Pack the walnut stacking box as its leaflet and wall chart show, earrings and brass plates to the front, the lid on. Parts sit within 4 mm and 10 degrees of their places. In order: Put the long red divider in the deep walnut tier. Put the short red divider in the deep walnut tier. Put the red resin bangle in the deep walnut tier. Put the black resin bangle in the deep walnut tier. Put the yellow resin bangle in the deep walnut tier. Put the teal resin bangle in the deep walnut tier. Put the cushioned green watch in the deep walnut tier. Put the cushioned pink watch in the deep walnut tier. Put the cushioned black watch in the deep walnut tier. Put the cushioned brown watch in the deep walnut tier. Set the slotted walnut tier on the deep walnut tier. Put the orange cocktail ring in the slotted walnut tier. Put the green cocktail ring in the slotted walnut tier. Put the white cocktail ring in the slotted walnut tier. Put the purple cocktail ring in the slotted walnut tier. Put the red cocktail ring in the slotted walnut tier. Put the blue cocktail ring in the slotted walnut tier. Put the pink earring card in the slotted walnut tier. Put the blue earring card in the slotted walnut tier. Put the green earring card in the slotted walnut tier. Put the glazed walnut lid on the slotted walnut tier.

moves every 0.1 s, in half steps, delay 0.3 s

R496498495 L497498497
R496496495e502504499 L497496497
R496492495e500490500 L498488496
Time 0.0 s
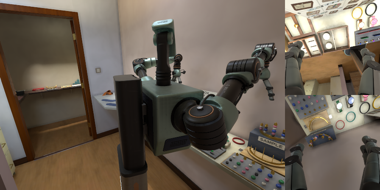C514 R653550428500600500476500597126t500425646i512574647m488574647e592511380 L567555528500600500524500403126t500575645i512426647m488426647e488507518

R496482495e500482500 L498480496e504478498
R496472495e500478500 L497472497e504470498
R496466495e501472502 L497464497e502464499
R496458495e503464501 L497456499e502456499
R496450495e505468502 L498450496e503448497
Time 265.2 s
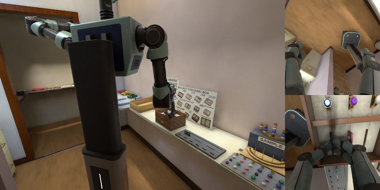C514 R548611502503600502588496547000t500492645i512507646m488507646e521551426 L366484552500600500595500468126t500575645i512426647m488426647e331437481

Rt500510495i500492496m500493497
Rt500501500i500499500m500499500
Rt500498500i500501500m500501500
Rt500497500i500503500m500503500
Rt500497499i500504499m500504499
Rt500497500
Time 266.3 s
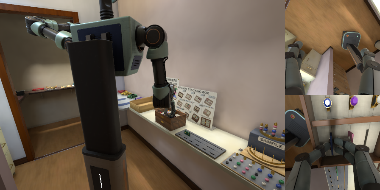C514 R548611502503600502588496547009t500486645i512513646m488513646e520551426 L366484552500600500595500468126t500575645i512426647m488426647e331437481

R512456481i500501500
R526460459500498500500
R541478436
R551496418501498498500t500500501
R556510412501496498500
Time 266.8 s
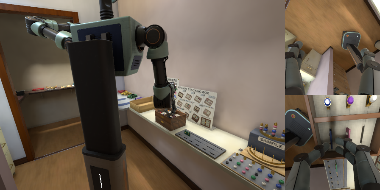C514 R550603498503600502588496547012t500485645i512514646m488514647e524550421 L366484552500600500595500468126t500575645i512426647m488426647e331437481

R555520414501496498500
R551528418501498498500
R544534428501498498500
R540538437501498498500
R530538450501498498500
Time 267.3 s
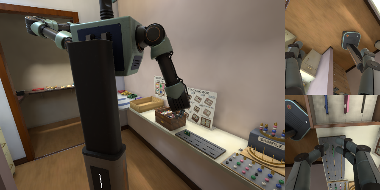C514 R563605479505600503587494550012t500485646i512514646m488514647e543543398 L366484551500600500595500468126t500575645i512426647m488426647e331436481

R522540464
R511536478
R504528491
R500520497
hold
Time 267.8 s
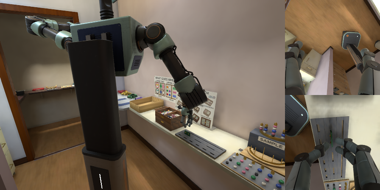C514 R572616466506600504586493551012t500485646i512514646m488514647e548537389 L366484551500600500595500468126t500575645i512426647m488426647e331436481

R500500497
hold
hold
hold
R501516498
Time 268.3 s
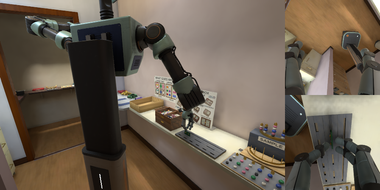C514 R572619465506600504586493551012t500485646i512514646m488514647e546538390 L366484552500600500595500468126t500575645i512426647m488426647e331436481

R501532498
R498532499
R501522498
R500512497
hold
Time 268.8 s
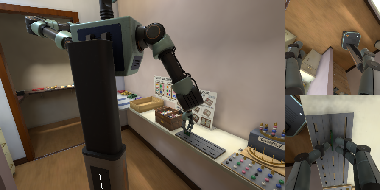C514 R572624465506600504586493551012t500485646i512514646m488514647e544540392 L366484551500600500595500468126t500575645i512426647m488426647e331436481

R500500497
hold
Rt500505500i500497500m500496500
Rt500506500i500496500m500495500
Rt500506500m500495500
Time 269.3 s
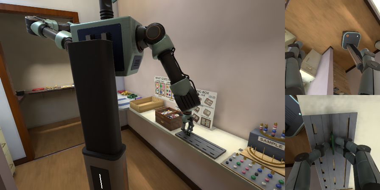C514 R572626465506600504586493551012t500485646i512514646m488514647e543541392 L366484551500600500595500468126t500575645i512426647m488426647e331436481

Rt500506500i500496500m500495500
R500496497i500496501m500495500
R501486498t500501499i500495500m500499499
R501472498t500506497i500497499m500495498
R500452503t500514493i500492495m500490495
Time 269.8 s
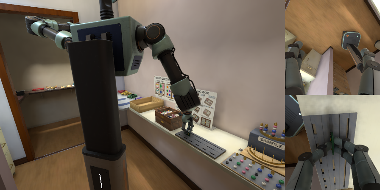C514 R572626465506600504586493551001t500491647i512510647m488509648e543541392 L366484551500600500595500468126t500575645i512426647m488426647e331436481

R499434512t500522489i500487493m500484493
R497422530500500497500t500522488i500485492m500483492
R494420548
R493428570501500498500
R490440583501502498500
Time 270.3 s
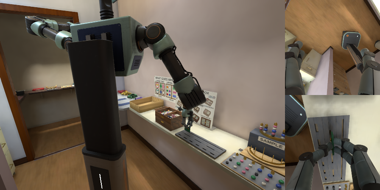C514 R572612468507600504586492551000t500493645i512509646m488508647e548537391 L366484551500600500595500468126t500575645i512426647m488426647e331436481

R491452593501502498500
R490464597502502497500
R490476600
R490486597501500496500
R491500593
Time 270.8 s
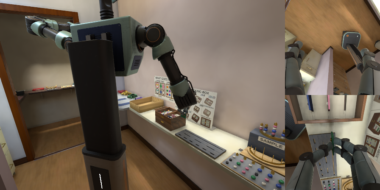C514 R569597492509599505586490550000t500493645i512509646m488508647e543545412 L366484552500600500595500468126t500575645i512426647m488426647e331436481

R492516574502502497500
R496532542
R499544512
R502542497
R502530494
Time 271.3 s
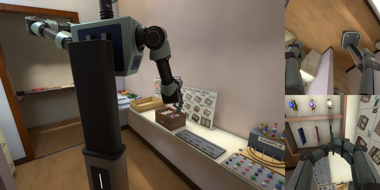C514 R567600513511599506587487549000t500493645i512509646m488508647e534547435 L366484552500600500595500468126t500575645i512426647m488426647e331437481

R501516496
hold
hold
hold
hold
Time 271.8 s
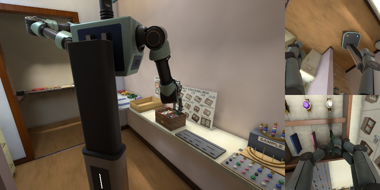C514 R567607513511599506586487549000t500493645i512509646m488508647e532547435 L366484551500600500595500468126t500575645i512426647m488426647e331437481

R501502496500498500500
R501508496502498501500
R500510497502498501500
R501506498
R501504498
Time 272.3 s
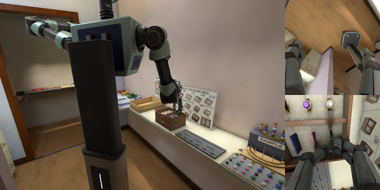C514 R567608513511599507586487549000t500493645i512509646m488508647e532547434 L366484551500600500595500468126t500575645i512426647m488426647e331437481

R501506498
R500510497
R500510497
R500506497
R501502498
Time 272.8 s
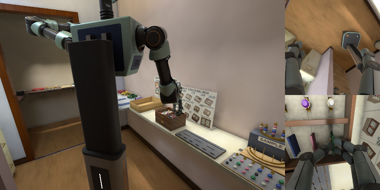C514 R567610513511599507586487550000t500493645i512509646m488508647e532547435 L366484552500600500595500468126t500575645i512426647m488426647e331437481

hold
hold
hold
hold
Rt500519490
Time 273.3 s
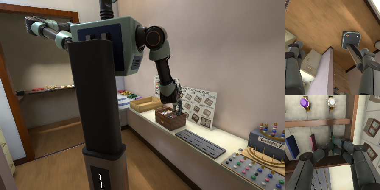C514 R567611513511599507586487550000t500493645i512509646m488508647e532547435 L366484552500600500595500468126t500575645i512426647m488426647e331437481

Rt500509496i500493497m500492497
Rt500499500i500501500m500501500
Rt500498500i500502500m500502500
Rt500498500i500503500m500503500
Rt500497500i500503500m500503500
Rt500493500i500505500m500504500
Rt500494500i500503500
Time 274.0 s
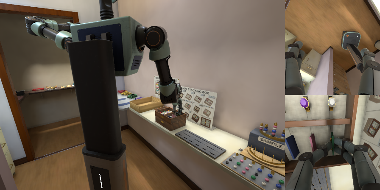C514 R567611513511599507586487550003t500491646i512511646m488510647e532547435 L366484552500600500595500468126t500575645i512426647m488426647e331437481

Ri500501500
hold
hold
R501492498
R501482498
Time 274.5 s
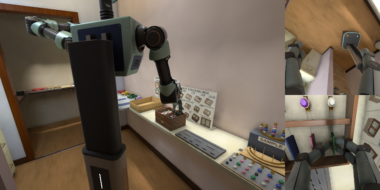C514 R567611513511599507586487550013t500484646i512515646m488514647e532547435 L366484552500600500595500468126t500575645i512426647m488426647e331437481

R500468497
R500456497
R501454496
R502454497
R501462498
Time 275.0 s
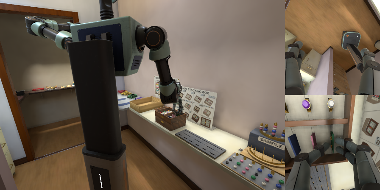C514 R567606513511599507586487550013t500484646i512514646m488514647e533547434 L366484552500600500595500468126t500575645i512426647m488426647e331437481

R501470498
R501482498
hold
hold
hold
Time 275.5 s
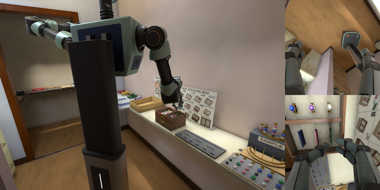C514 R567597513511599507586487550013t500484646i512514646m488515647e534547434 L366484552500600500595500468126t500575645i512426647m488426647e331437481

R500498497 B504500505
B515502518
B529504535
B541506550
B550507561
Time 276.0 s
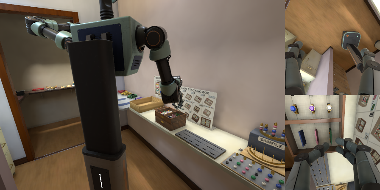C514 R565596517511599508585487551013t500484646i512514646m488515647e534547438 L364483550500600500595500470126t500575645i512426647m488426647e331436480

B553508564
B551508563
B545507556
B534505543
B521503528
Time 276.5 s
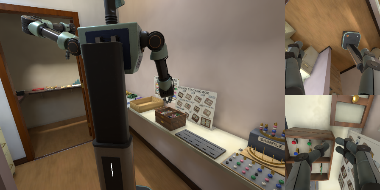C514 R548597562509599509573487567013t500484646i512514646m488515647e532547482 L344484557500600500599500489126t500575645i512426647m488426647e324436479

hold
hold
hold
hold
hold
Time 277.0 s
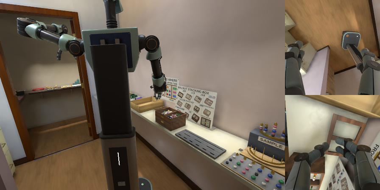C514 R533596584508599510565487575013t500484646i512514646m488515647e528547498 L330484556501600500600499500126t500575645i512426647m488426647e320438476

hold
hold
hold
hold
hold
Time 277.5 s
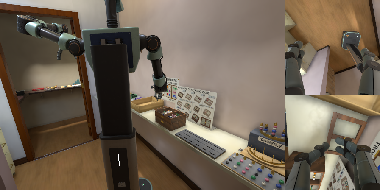C514 R534596584508599510565487575013t500484646i512514646m488515647e528547498 L331484556500600500600500500126t500575645i512426647m488426647e321436477

R512508499500502500500t500495499i500505500m500505499
R522520507498504501500t500491499i500510500m500509499
R534530511498510501500t500492500i500509500m500509500
R544538511498516504500
R554546511496522505500
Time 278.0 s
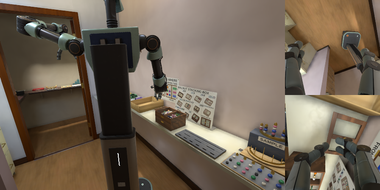C514 R536598584508599509566488574021t500480645i512518646m488518646e529546499 L331484555500600500600500500126t500575645i512426647m488426647e321437477

R560552512496524505500t500499500
R556552510496524505500
R546548507498522504500
R535544508499518503500
R523538506499512503500
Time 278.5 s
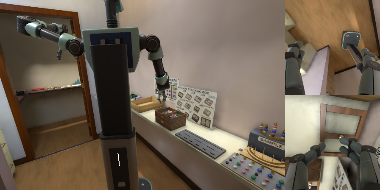C514 R548610587506600505578493562031t500475646i512524646m488524647e536542506 L331484555500600500600500500126t500575645i512426647m488426647e321437477

R513528501
R508522497500504500500
R503512498
hold
hold
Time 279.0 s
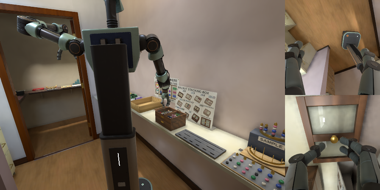C514 R555621588504600502586496551032t500475645i512524646m488524647e537538513 L331484555500600500600500500126t500575645i512426647m488426647e321437477

hold
R502516499
R503532501
R502532499
R502522499
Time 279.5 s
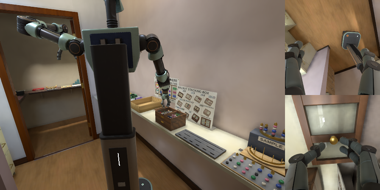C514 R555623589504600502586495551032t500475645i512524646m488524647e536538514 L331484555500600500600500500126t500575645i512426647m488426647e321437477

R501512497
hold
hold
Rt500504500i500496500m500495500
Rt500505500i500495500
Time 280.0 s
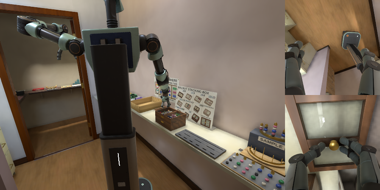C514 R555628589504600502586496551032t500475645i512524646m488524647e535536517 L331484555500600500600500500126t500575645i512426647m488426647e321437477

Rt500505500m500495500
Rt500505500i500495500m500494500
Rt500505500i500495500m500495500
Rt500505500i500495500m500494500
Rt500505500i500499500m500499500
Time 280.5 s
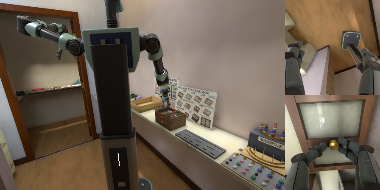C514 R555628589504600502586495551021t500481645i512519646m488518647e535536517 L331484555500600500600500500126t500575645i512426647m488426647e321437477

Rt500501499i500499499m500498499
Rt500506497i500495498m500494497
Rt500512494i500489496m500489495
R500496500t500515493i500487495m500487495
R497484499m500489496
R494470499
R481454496
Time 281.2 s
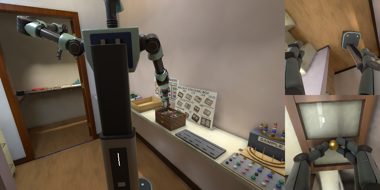C514 R555628589504600502586495551012t500485645i512516646m488514646e535536517 L331484555500600500600500500126t500575645i512426647m488426647e321437477

R463440496
R448426487
R444420475
R447422454
R453426435
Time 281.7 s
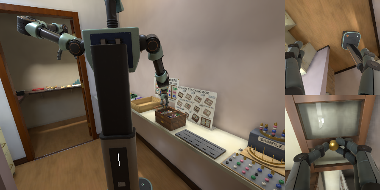C514 R547615588504600503586495551012t500486644i512515646m488513646e534541509 L331484555500600500600500500126t500575645i512426647m488426647e321437477

R467442416
R480454404500502500500
R491466392
R503478391498502501500
R510488391
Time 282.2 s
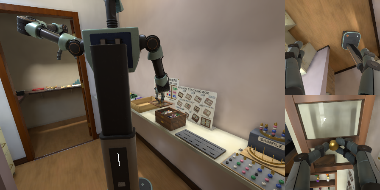C514 R537599573504600503586495551012t500486644i512515646m488513646e534547489 L331484555500600500600500500126t500575645i512426647m488426647e321437477

R518496388498502501500
R525502391
R528504393
R532506405
R532508420
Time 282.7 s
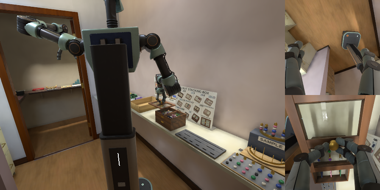C514 R539596541505600503587495549012t500486644i512515646m488513646e551540461 L331484555500600500600500500126t500575645i512426647m488426647e321436477

R533508431498502501500
R531506450
R529504465
R524502481
R515500490
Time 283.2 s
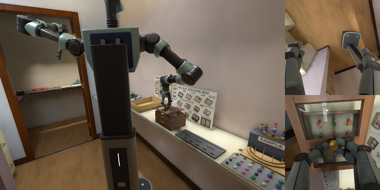C514 R547598522504600502587495549012t500486644i512515646m488513646e575514450 L331484555500600500600500500126t500575645i512426647m488426647e321436477

hold
hold
hold
R500500500
R500506500501502497500
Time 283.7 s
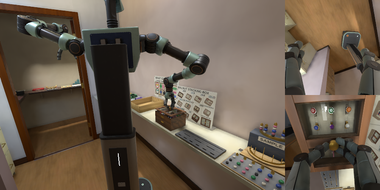C514 R551598518504600502587496549012t500486644i512515646m488513646e581507453 L331484555500600500600500500126t500575645i512426647m488426647e321436477

R499510498501504497500
R499510498
R502508499
R501508497
R501508497
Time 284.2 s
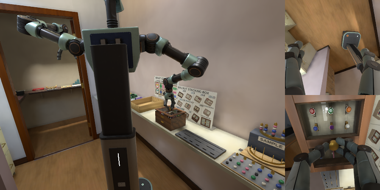C514 R551601519505600502588494547012t500486644i512515646m488513646e577512450 L331484555500600500600500500126t500575645i512426647m488426647e321436477

R499506498
hold
hold
R501502497t500510496i500491497m500493498
Rt500503499i500497499m500498499
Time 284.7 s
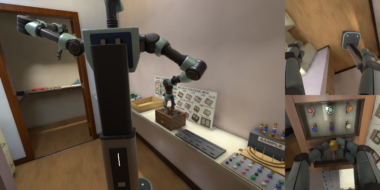C514 R551603518505600502588494547011t500486644i512515646m488513646e574514449 L331484555500600500600500500126t500575645i512426647m488426647e321436477

Rt500499500i500501500m500501500
Rt500498500i500502500m500502500
Rt500497500i500503500m500503500
Rt500495500i500504500m500505500
Rt500493500i500507500m500509500
Ri500505500m500507500
Rt500496501
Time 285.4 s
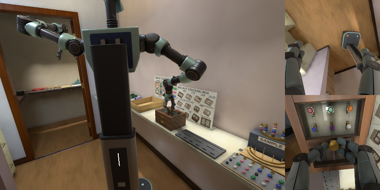C514 R551603518505600502588494547018t500483645i512519646m488516646e574515448 L331484555500600500600500500126t500575645i512426647m488426647e321436477

hold
R500496500t500498501
R500484500t500499500
R497468499
R488448503
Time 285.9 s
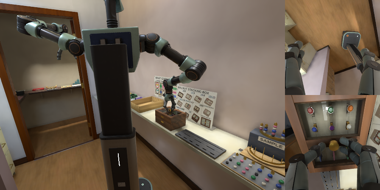C514 R551603518505600502588494547031t500476646i512524646m488524646e574515448 L331484555500600500600500500126t500575645i512426647m488426647e321436477

R477432509
R470420513
R466416514
R469424512
R472436509e533380611
